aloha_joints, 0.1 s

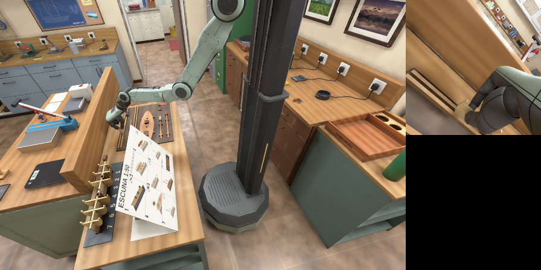R joints 27 26 61 7 -49 -29, 696 -279 65, -1 -18 -98, 100 -7 0, 0, tips 20 46 148, 22 66 150, 8 52 88, -13 49 78. Torso joints 782. Base. Camera 373 736 796, -15 -72 -68, -96 27 -7
[0.465, 0.460, 1.060, 0.130, -0.861, -0.503, 0.00, 0.020, 0.046, 0.148, 0.022, 0.066, 0.150, 0.008, 0.052, 0.088, -0.013, 0.049, 0.078, 0.782, 0.000, 0.000, 0.000]

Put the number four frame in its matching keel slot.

[0.465, 0.458, 1.075, 0.129, -0.874, -0.501, 0.00, 0.021, 0.059, 0.144, 0.025, 0.052, 0.145, 0.008, 0.052, 0.084, -0.013, 0.049, 0.074, 0.782, 0.000, 0.000, 0.000]
